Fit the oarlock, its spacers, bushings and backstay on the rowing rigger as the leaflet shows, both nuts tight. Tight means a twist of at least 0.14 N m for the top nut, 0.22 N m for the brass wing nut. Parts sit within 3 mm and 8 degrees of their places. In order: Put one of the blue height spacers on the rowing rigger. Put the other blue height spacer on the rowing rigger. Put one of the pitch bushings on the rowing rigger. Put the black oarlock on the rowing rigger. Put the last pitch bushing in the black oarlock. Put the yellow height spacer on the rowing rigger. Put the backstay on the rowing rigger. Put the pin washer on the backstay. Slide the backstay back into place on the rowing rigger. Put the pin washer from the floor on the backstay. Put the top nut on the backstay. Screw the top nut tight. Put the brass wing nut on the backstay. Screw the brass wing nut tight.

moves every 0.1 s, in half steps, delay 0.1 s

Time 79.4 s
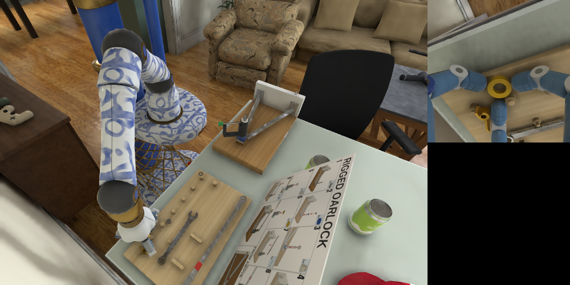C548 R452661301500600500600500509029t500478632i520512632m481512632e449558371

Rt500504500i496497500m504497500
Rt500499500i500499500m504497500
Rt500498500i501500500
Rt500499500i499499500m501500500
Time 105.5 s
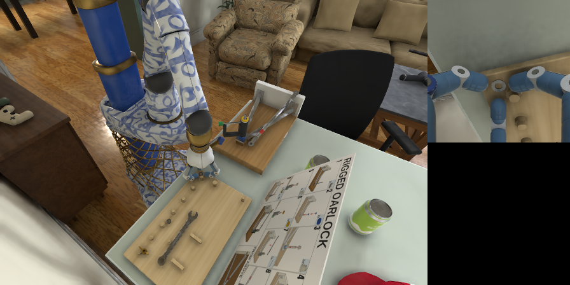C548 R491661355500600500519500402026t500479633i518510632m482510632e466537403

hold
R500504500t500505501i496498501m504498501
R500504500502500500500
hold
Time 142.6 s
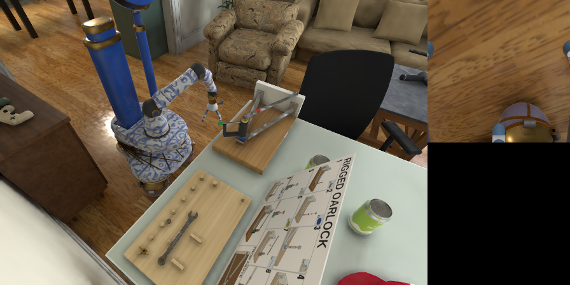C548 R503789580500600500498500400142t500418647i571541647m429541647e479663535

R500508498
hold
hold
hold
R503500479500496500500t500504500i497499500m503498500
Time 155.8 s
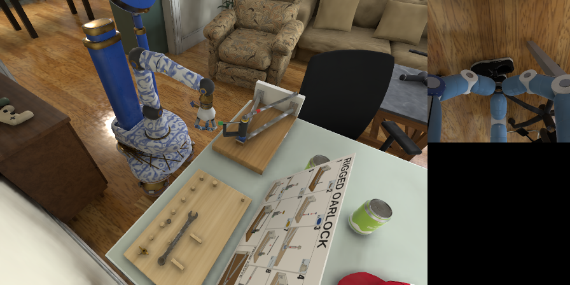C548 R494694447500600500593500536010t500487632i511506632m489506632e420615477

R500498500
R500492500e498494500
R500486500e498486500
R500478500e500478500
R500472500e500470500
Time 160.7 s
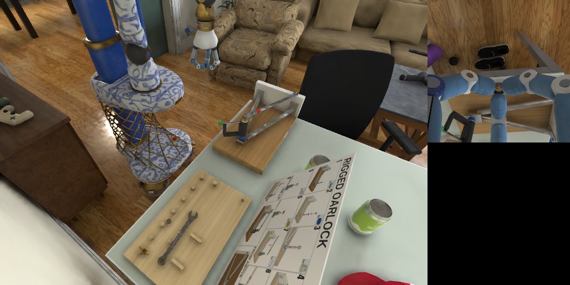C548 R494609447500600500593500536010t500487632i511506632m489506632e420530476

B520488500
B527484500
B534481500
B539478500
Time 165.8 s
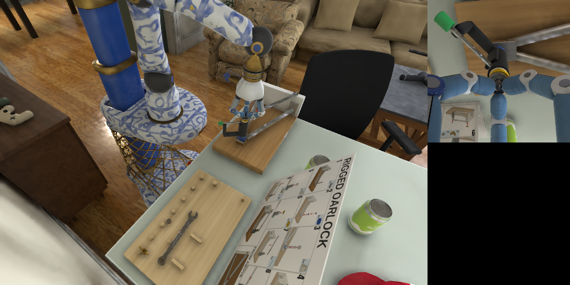C548 R529622389500600500593500536010t500487632i511506633m489506632e455534409

R500506500
R500508500
R500508500
hold
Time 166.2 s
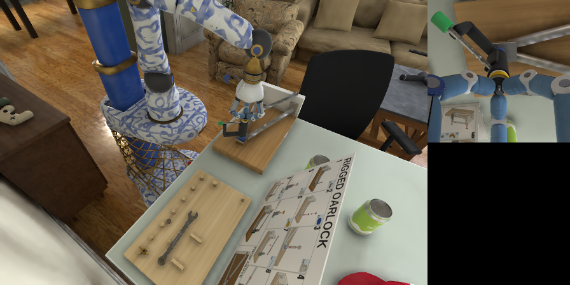C548 R529623389500600500593500536010t500487632i511506633m489506632e455534408

Ri497499498m502498499
R500500500
hold
hold
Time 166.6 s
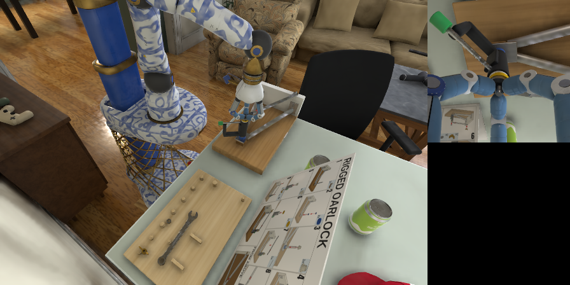C548 R529624389500600500593500536010t500487632i511507633m488506632e455534408

R500500500
Rt500501499i498499498m502499499
Rt500501500i499500500m501500500
Rt500499500i501500500m499500500
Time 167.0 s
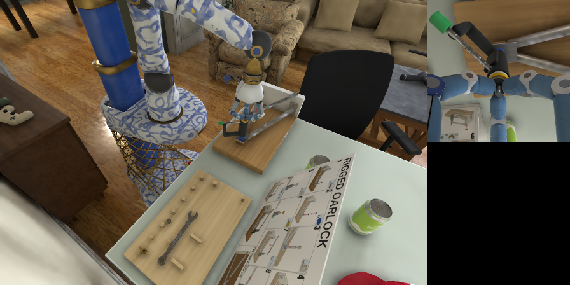C548 R529624390500600500593500536010t500487632i511507632m488506632e455534408

R500500500t500498500i501501500m499501500
Rt500497500i502501500m498501500
Rt500497500i503502500m497502500
Rt500496500i504502500m496502500
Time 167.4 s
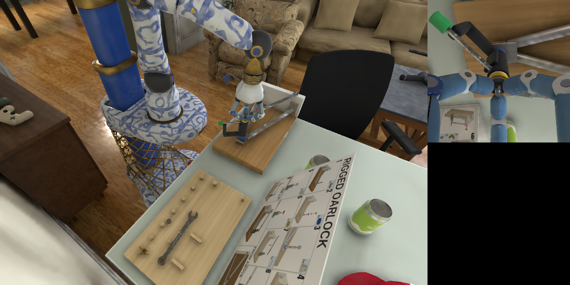C548 R529624390500600500593500536013t500485632i512507632m487507632e455534408

hold
Ri503501500
hold
hold
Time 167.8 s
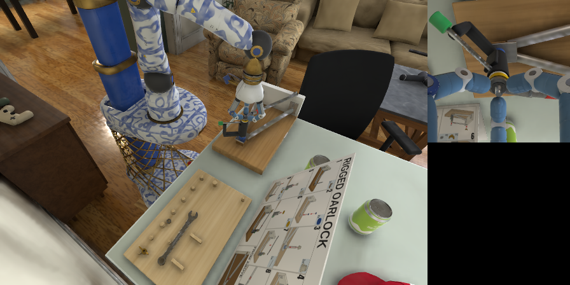C548 R529624390500600500593500536021t500482632i516509632m484509632e455534408

Rm500501500
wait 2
R500476500t500498500i501501500m498501500
R497454497
R486454483500506500500i501501500
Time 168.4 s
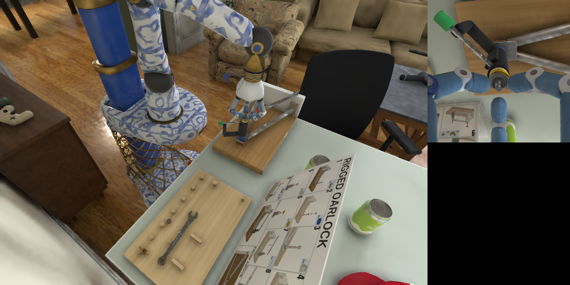C548 R529620389500600500593500536023t500481632i517510632m483510632e455533409

R471464464500510500500
R454478441500516500500e481496515
R442488425500520500500e480498503
R436498418500524502500t500500501
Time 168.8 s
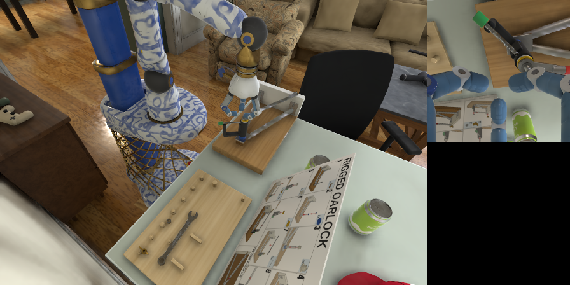C548 R521613379500600500596500527025t500479632i517510633m482510632e452532415

R436504418500526502500
R436510418498528500500
R436514418498532500500
R437518420498532502500
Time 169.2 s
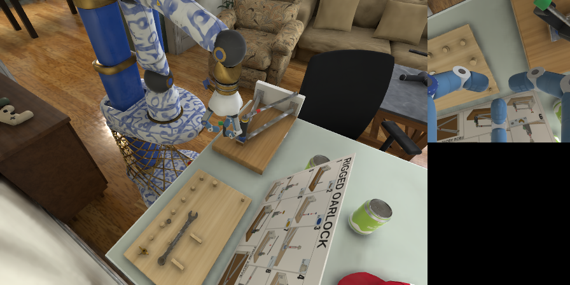C548 R507615361500600500600500506025t500479633i518510633m482510632e447532413

R437522420498532502500
R438526420498532500500e473520455
R438528420498534500500e472522451
R439534422498534500500e477524452
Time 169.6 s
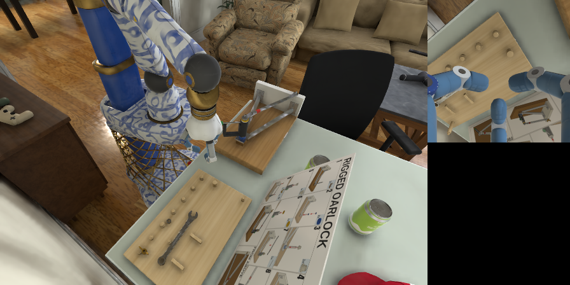C548 R493620343500600501598500481025t500479633i518510633m482510632e442535404

R442540425498532500500
R444544425498530500500
R445550429498530500500
R448560434498528500500
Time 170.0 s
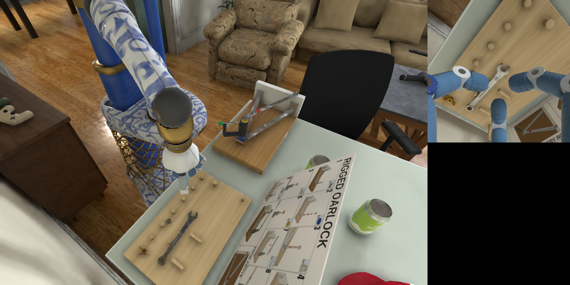C548 R478630325501600501589500455025t500479633i518510633m482510632e436544390

R455570439498524502500
R464578451498522502500
R473580463498518500500e486538458
R485566479496512501500e489530470
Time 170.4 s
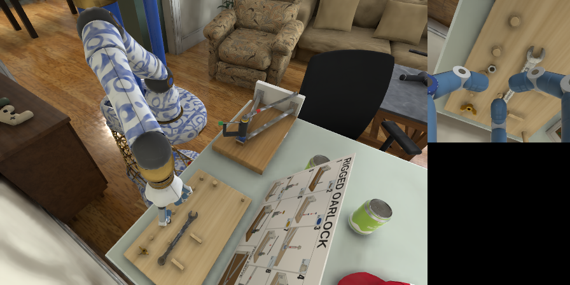C548 R469647314500600501581501441025t500479633i518510633m482510632e433553378

R496546491498506500500
R500522500
R500506500
hold
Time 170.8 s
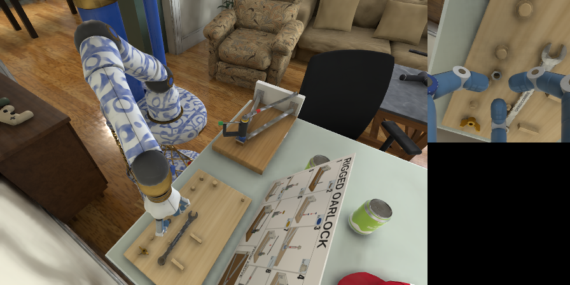C548 R468653312500600501579500439025t500479633i518510633m482510632e433555376

hold
R502500502
R503506503e510496500
R502514510504498501500e527494500
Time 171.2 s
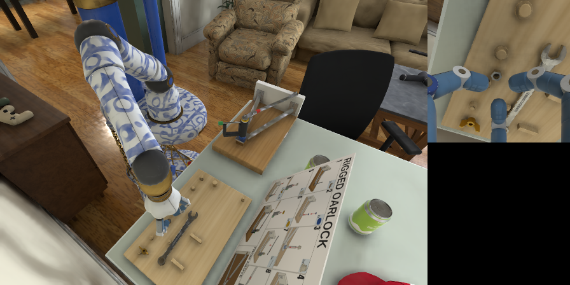C548 R468654313500600501579500439025t500479633i518510633m482510632e434555376

R501518514509498502500e541494499
R501518512509498502500e551490500
R500512508e559488505
R498502502e560486513
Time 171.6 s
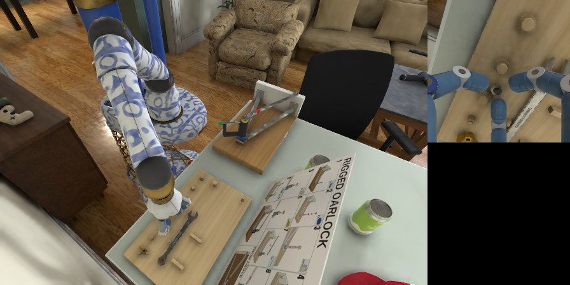C548 R469657315499600506580504440025t500479633i518510633m482510632e441554376

R499492496498502500500e559486515
R500484490494502499500e553486517
R499482486492502500500e543488517
R499482488494502499500e530492514
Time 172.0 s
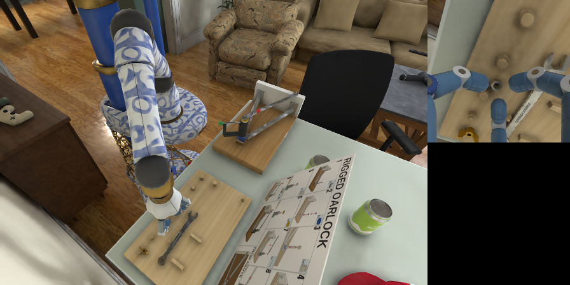C548 R468655313500600502579501439025t500479633i518510633m482510632e455550380

R500488492496500499500e516494509
hold
hold
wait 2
R496514499
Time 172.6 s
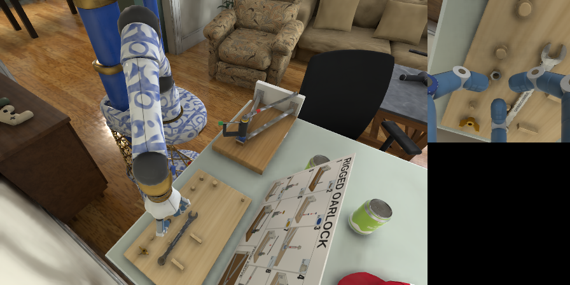C548 R469653312500600500579500439025t500479633i518510633m482510632e457549381

R494526499
R494530499500502500500
R498528500
R500524500
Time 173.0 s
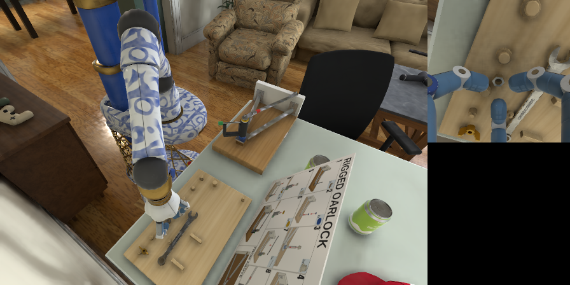C548 R468658312500600500579500439025t500479633i518510633m482510632e457551379

R500520500
R500512500
hold
Rm500500501
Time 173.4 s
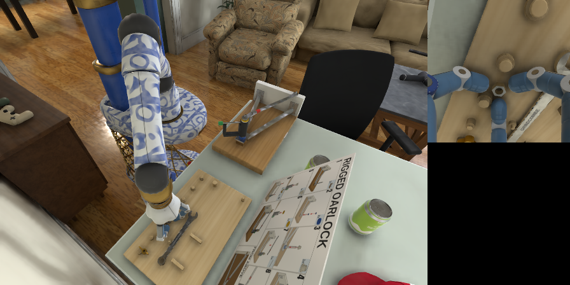C548 R468661312500600500579500438025t500480632i517510632m482510632e458552378

hold
Rt500502501i498499501m501499501
Rt500504501i496498501m503498501
hold
Rt500504500i496498500m504498500
Rt500503500i496498500m504498500
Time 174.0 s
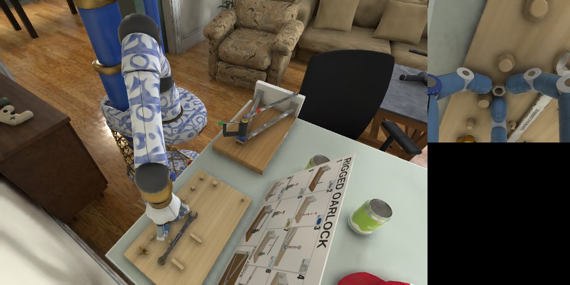C548 R468661312500600500579500438017t500484632i514508632m485509632e458552378

Rt500503500i496498500
Rt500503501i497498501m503498501
Rt500503501i497498501m503498501
Rt500500499i499499499m501499499
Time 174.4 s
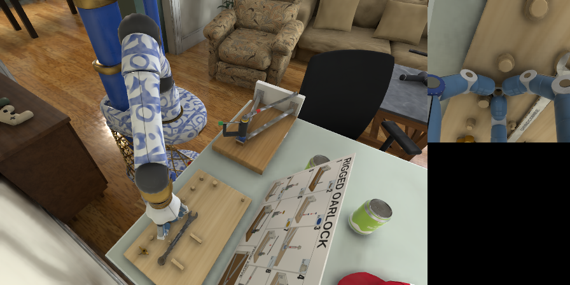C548 R468661312500600500579500438010t500487632i511506632m488507632e458552378

Rt500503497i494496495m506496495
Rt500507494i489494491m511494491
Rt500508495i488493491m511494492
hold
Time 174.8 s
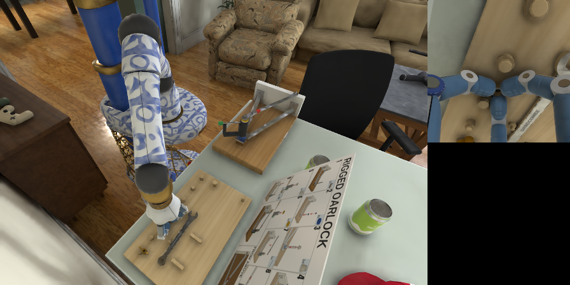C548 R468662312500600500579500438008t500487631i510505631m489506631e458552377

Ri489494492
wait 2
R500490500
R500474502498498500500
R503446505492494500500
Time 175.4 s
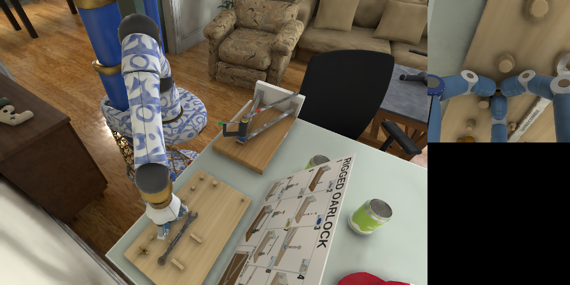C548 R468660312500600500579500439008t500488631i510505631m489506631e458551379

R507422511483492498500
R516412523474488496500
R525414535470484497500
R531422544470484495500
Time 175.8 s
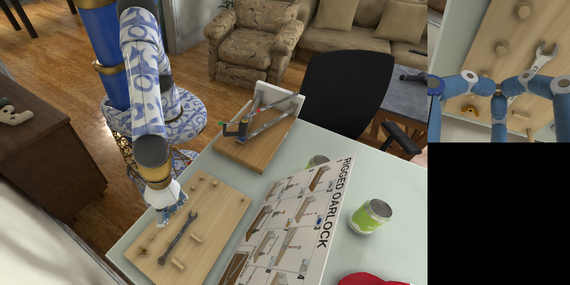C548 R470643315503599484583489446008t500488631i510505631m489506631e456539397

R536432549470484495500
R539442553468482495500
R542450558470482493500
R545454563471482490500
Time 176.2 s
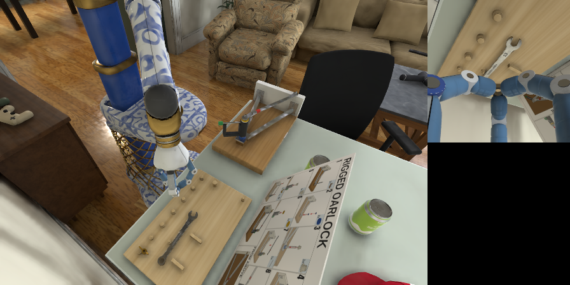C548 R477630325509593464588476460008t500488631i510505631m489506631e453532415

R550458566473480492500
R555462571480476492500
R561464576488474494500
R563468578504476501500
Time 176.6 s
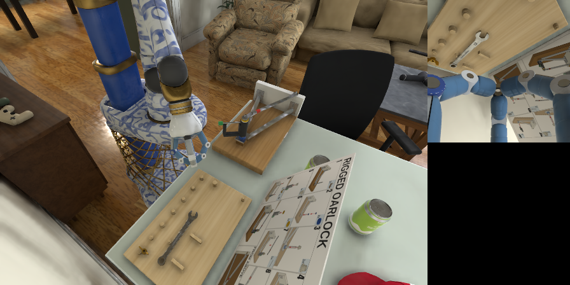C548 R491619341523582448591463483008t500488631i510505631m489506631e447529441

R563474576518476508500
R561480570527476512500
R558482567530478514500
R556486563531480518500
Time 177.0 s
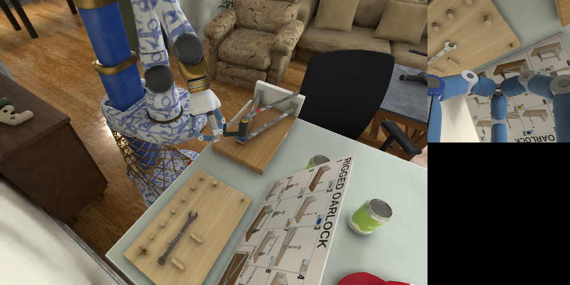C548 R503614356526588460595469494008t500488631i510505631m489506631e446530445

R556488563529482520500
R558492565529482520500
R561496568528482522500i488495492m509493493
R564502574526484523500
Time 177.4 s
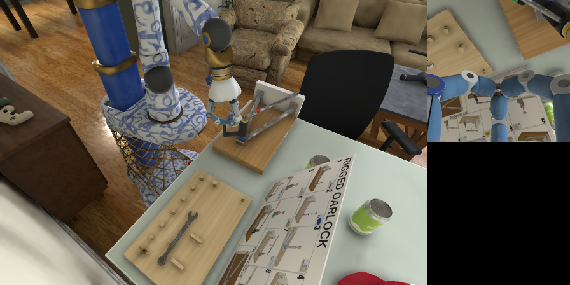C548 R515612371517597482599483503008t500488631i510505631m489506631e449529438

R565506575522486524500
R553512560516490517500
R536518541510494510500
R518512523
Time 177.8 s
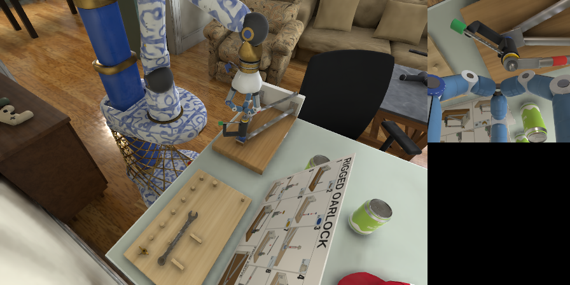C548 R527614387502600497599499511008t500488631i510505631m489506631e458530427

hold
hold
hold
R502516498
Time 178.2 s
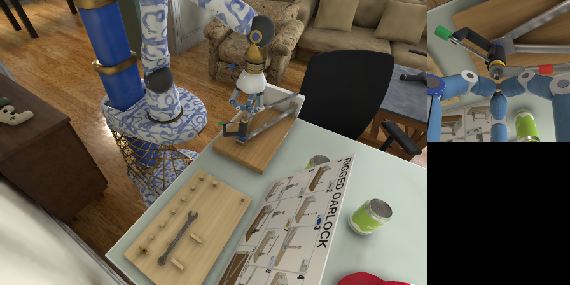C548 R530615390500600500599500512008t500488631i510505631m489506631e460530426

R501528496
R501524496
R500516500
R498512500
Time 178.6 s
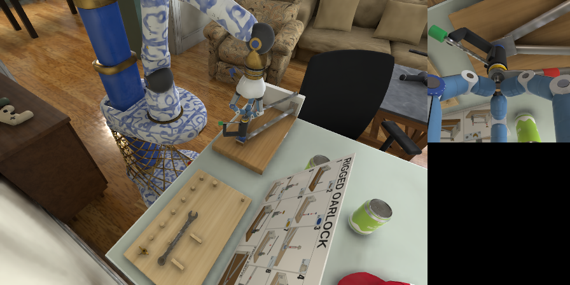C548 R530619389500600500599500512008t500488631i510505631m489506631e461531424

R498510500
hold
hold
hold
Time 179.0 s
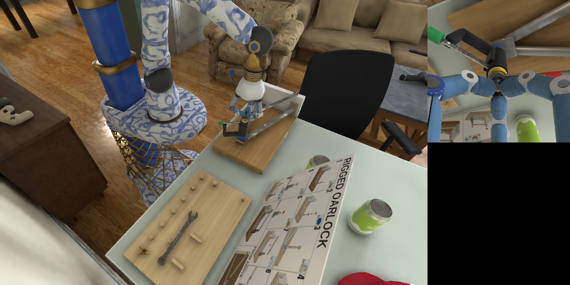C548 R530621390500600500599500512008t500488631i509506631m489506631e462531424

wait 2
R498506500
hold
R498506498
hold
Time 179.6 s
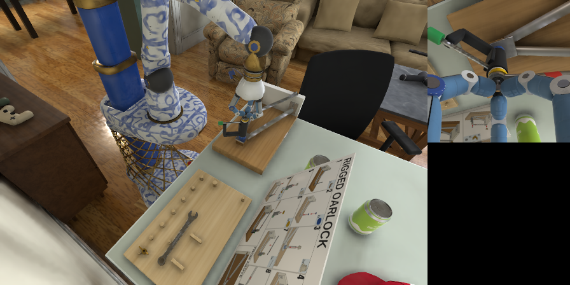C548 R530621390500600500599500512008t500488631i509506631m489506631e462531424

R499506496
R501506496
R502506498
R502506500
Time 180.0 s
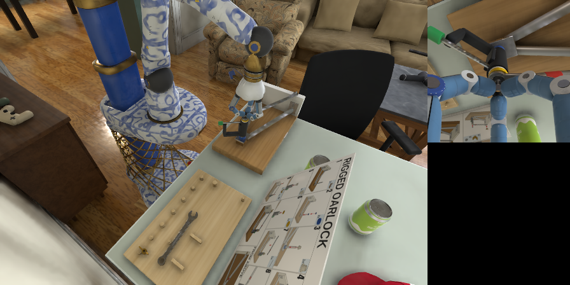C548 R530621389500600500599500512008t500488631i509506631m489506631e462531424

R502506502
R500506502
R498504502
R498502500
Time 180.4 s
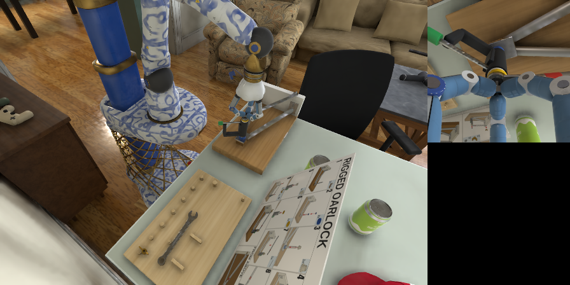C548 R530622390500600500599500512007t500488630i509506631m489505631e462531424

R498500498
hold
R500502498
R500504498m511494492
R500506498500506500500
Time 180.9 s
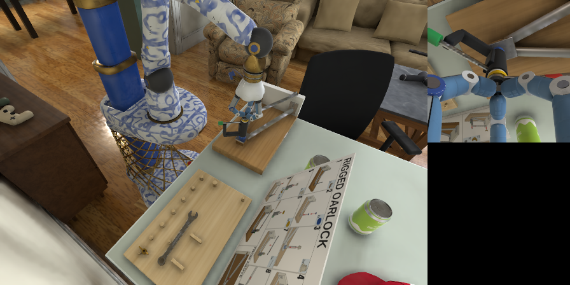C548 R530622390500600500599500512007t500488630i509506631m489505631e462531424

R500506498500542502500
R500506498500580502500
R500506498500596500500
R500504498500600500500
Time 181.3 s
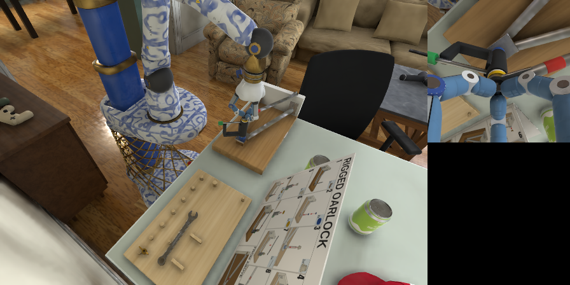C548 R530622390500600500596500472007t500488630i509506631m489506630e462531424

R500504500500600502500
R500506500500600502500t500506497i489493491m510494493
R500506500500600500500
R500504500500600500500
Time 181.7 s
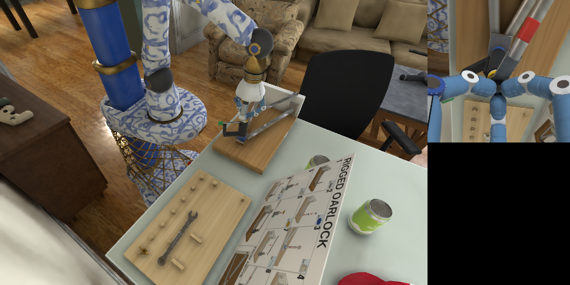C548 R530622389500600500542500409007t500488630i509506631m489506630e462531424

R500504502500600502500
R500506502500600502500
R500506502500600500500
R502504502500600500500
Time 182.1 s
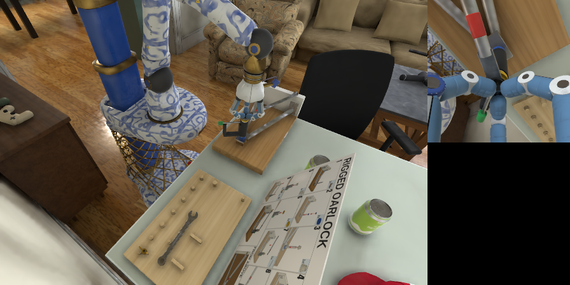C548 R529622389500600500468500405007t500488630i509506631m489506630e463531425

R502506502500598500500
R502506502500598500500
R502506502500600502500
R504506501500600502500
